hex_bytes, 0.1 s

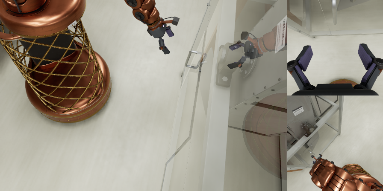R 158 787 662, 58 80 -14, -24 0 -97, 96. Camera 1421, 4 90 44, 100 -4 0

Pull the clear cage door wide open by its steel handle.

8738048A5800800800600
